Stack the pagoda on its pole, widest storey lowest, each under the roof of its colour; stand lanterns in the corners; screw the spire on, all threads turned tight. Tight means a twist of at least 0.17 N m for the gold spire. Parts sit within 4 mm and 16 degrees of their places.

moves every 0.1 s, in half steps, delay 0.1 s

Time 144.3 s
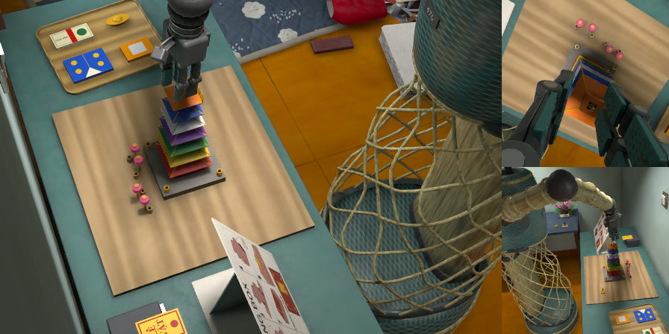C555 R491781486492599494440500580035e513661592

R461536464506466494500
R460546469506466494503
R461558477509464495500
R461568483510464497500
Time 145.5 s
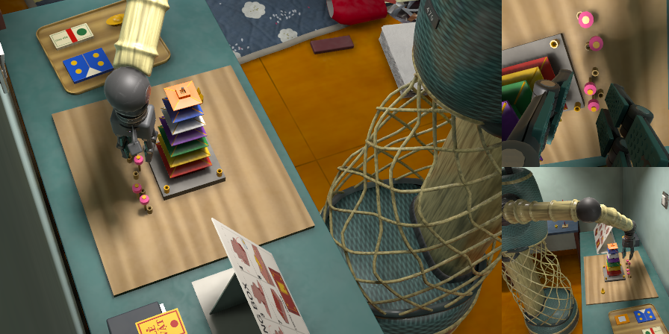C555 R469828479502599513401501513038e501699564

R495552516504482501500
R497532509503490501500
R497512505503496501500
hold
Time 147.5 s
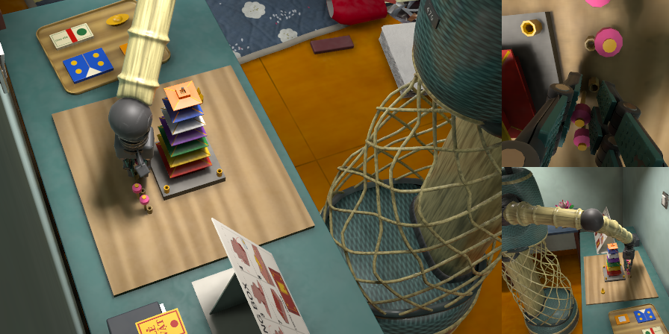C555 R468849483500598517400500498020e500714559

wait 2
R500484500
R501466497
R507452489500498500500
R520448477500496500500
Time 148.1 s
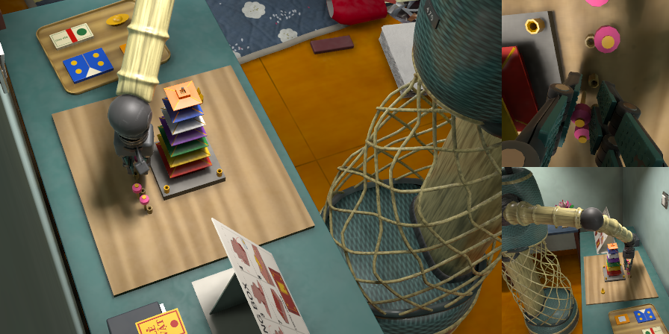C555 R468846483500598517400500498020e500711560

R538454454500492500500
R555466436500490500500
R566484436500490500500
R562496452500492500500
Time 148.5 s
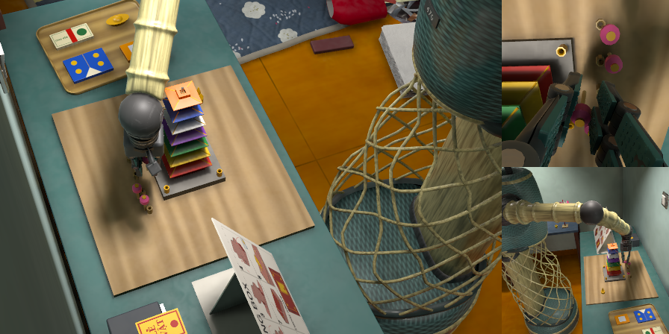C555 R476836474499599517400500492020e500704555

R548506474500494500500
R531510492500496500500
R515508499
R504502501
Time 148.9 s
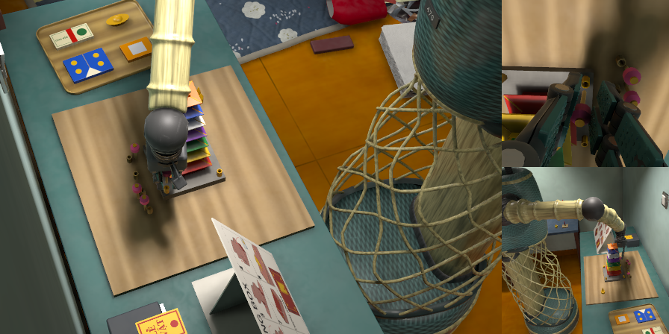C555 R486837468497599517401500487020e501703550

hold
hold
R494508500
R491516499
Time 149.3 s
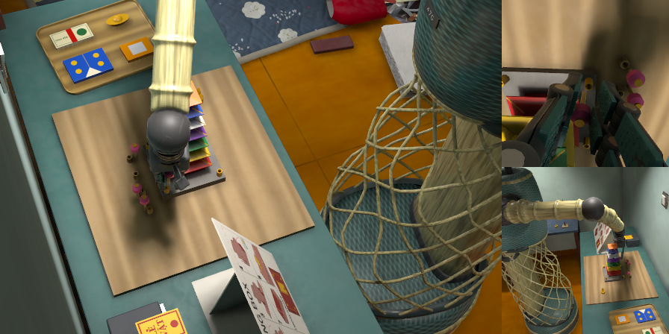C555 R487837468497599517401500487020e501703550

R493520498
R496520499
R500520500
R500520500
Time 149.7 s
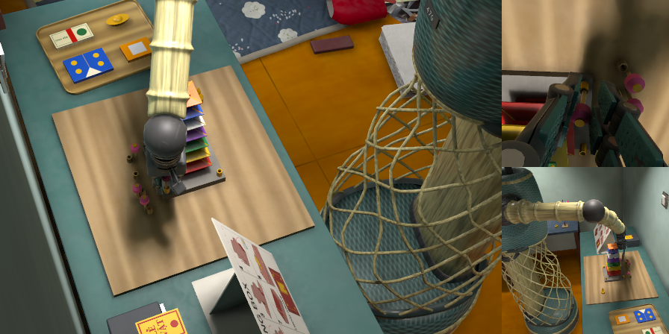C555 R485842467498599517401500487020e501706549

R500516500
R500512500500500500510
R502506499
R502502499
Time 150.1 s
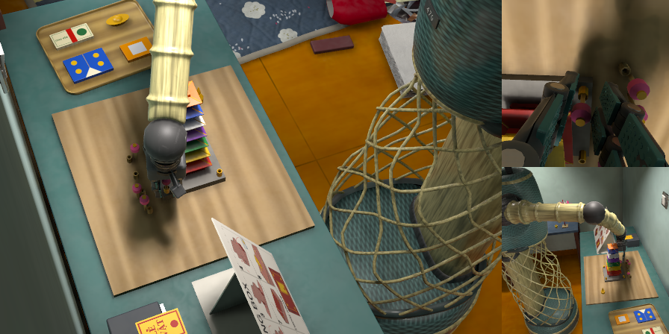C555 R485845467498598517401500487031e501709548

hold
hold
hold
hold
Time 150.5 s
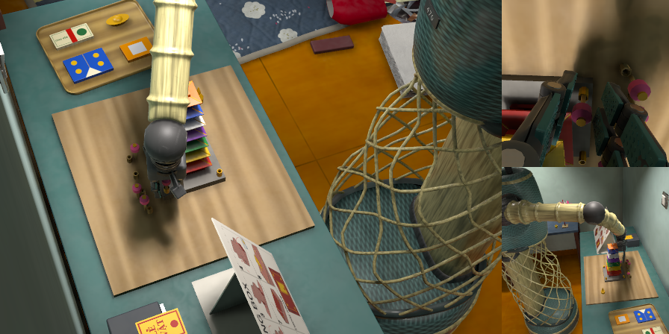C555 R485845467498599517401500487030e501709548

hold
hold
R500486500
R500468500
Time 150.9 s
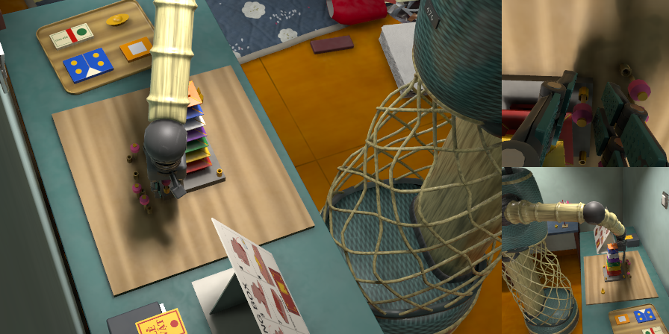C555 R485845467498599517401500487030e501709548

R499450498
R495442497
R481456500500504500500
R466476505500510500500
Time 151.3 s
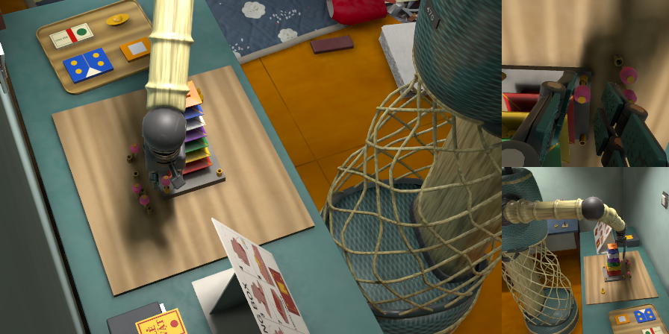C555 R484834467497599517401499487030e501703550

R451500522501512497500
R442514546500512500508
R446522568500510500500
R454522578500508500500
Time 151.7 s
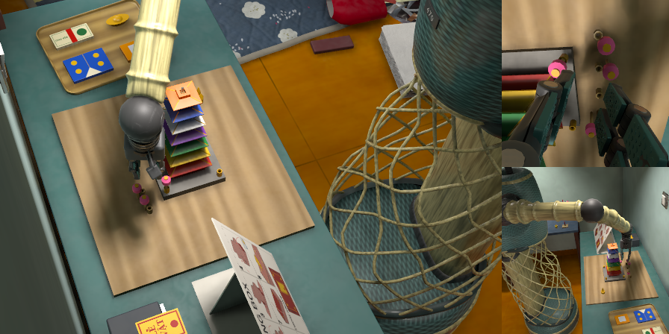C555 R473835474499598517400500496039e500703554

R464522575500506500500
R472520564501504502500
R481516546
R490508527
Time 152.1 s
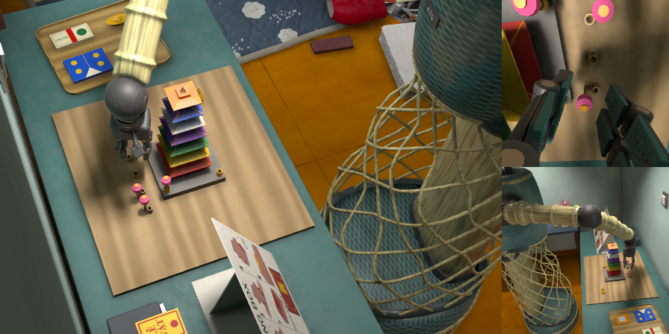C555 R466840489500598517400500500038e500706565

R497502511
R501500502
hold
hold
R500510500
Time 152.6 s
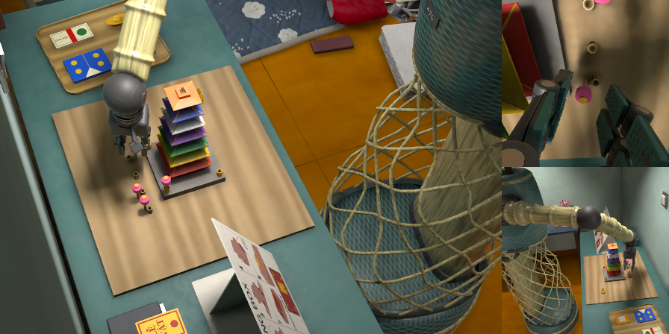C555 R465840492500598517400500500038e500706567

R501522497
R501532497
R499536498
R500530500
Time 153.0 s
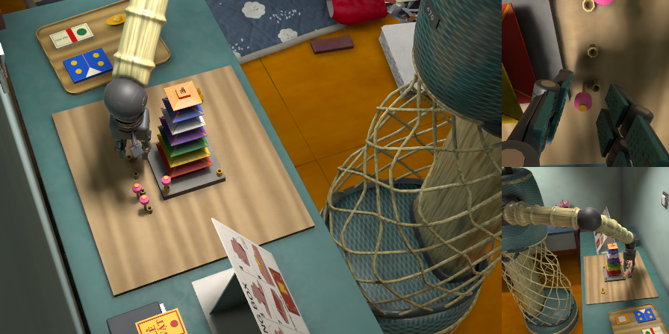C555 R465845491500598517400500500038e500709566

R503520501
R501508502
hold
hold
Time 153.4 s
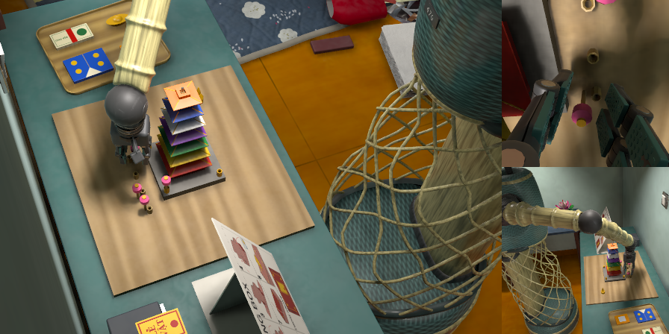C555 R465850492500598518400500500038e500713565

R499498498500502500481
hold
R502500499
hold
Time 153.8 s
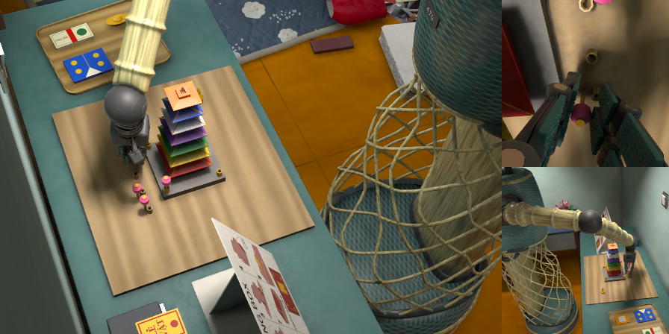C555 R465849491500598517400500501020e500713565

hold
R500500500
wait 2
R500484500
R501464497500498500500
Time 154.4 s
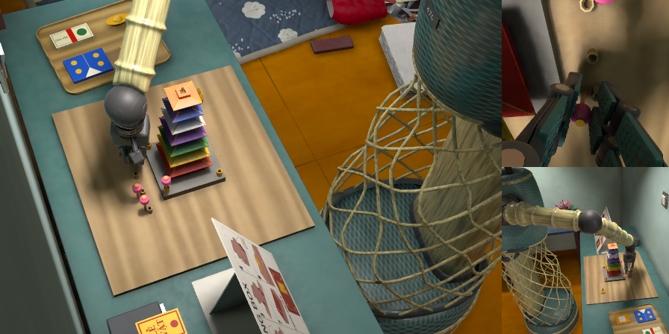C555 R465849491500598518400500501020e500713565

R504448488500494500500
R512442473500490500500
R523438448500480500500
R537440427500472500500
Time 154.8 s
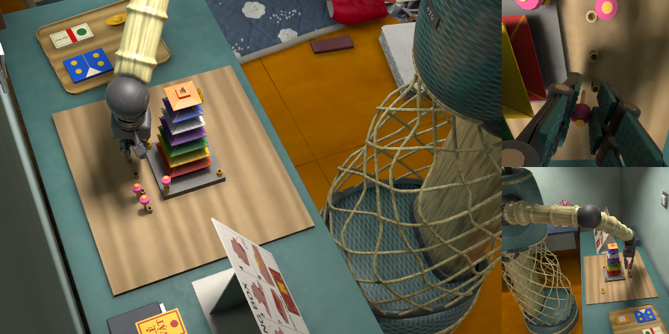C555 R467838487499599517400500495020e500706566

R550448421500468500500
R564458426502468499500
R580470442502468499500
R594484459499468498500
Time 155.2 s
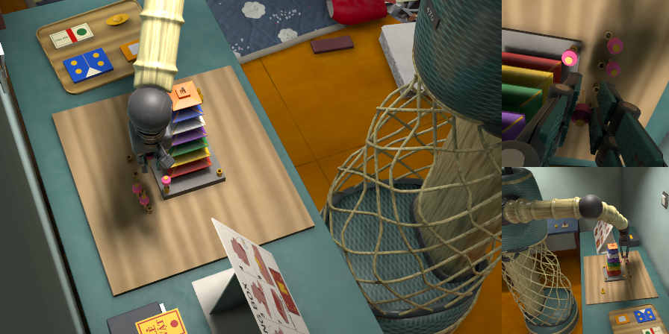C555 R479827471494598517404500471020e501697557

R599500487499470498500
R600514511500472500500
R597528532500476500500
R588536543499480498500
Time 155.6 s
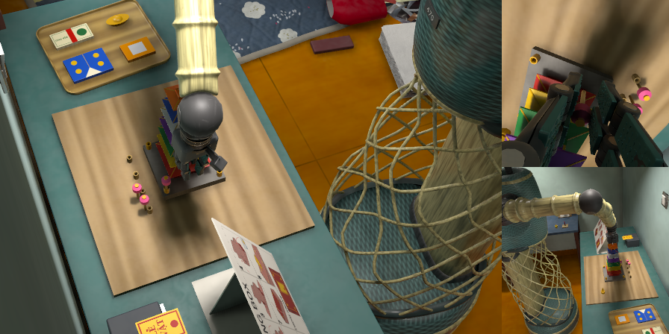C555 R501828470491598515413499450020e501692553

R574536547499484498500
R560534543499488498500
R544526532502492499500e497516516
R525516519502494499500e499516509
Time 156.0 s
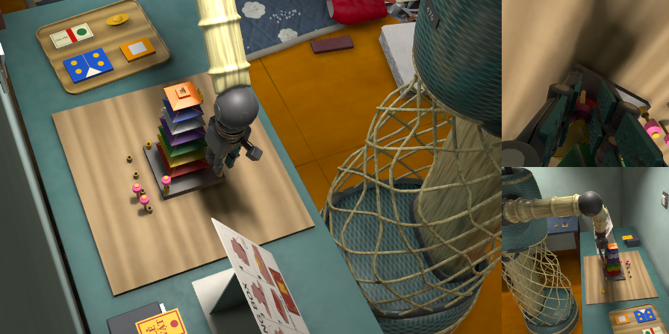C555 R516836480489599514419499441020e501694555

R511508509e500504500
hold
hold
hold
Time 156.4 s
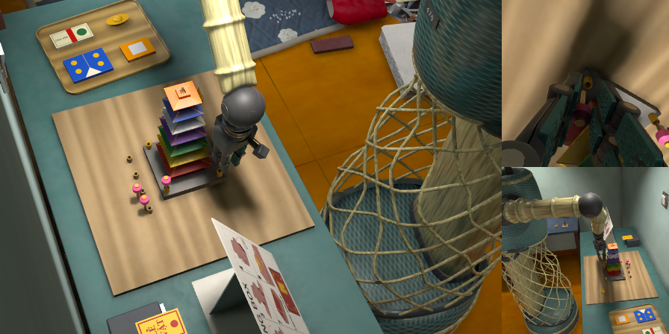C555 R518837482489598514421500439020e501695556

hold
R498510494
R497522490
R498526494
R497524499
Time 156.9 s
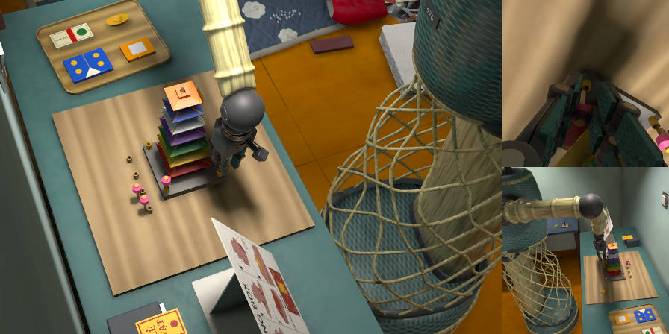C555 R518840481490598514421500439020e501697555

R500522500
R500520500500500500510
hold
R500502500
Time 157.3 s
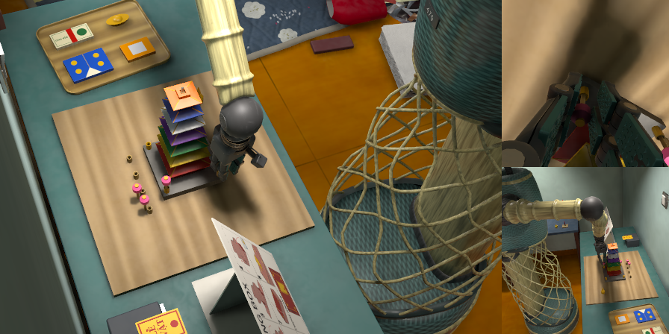C555 R517845481490598514421500439028e501701553

hold
hold
hold
hold
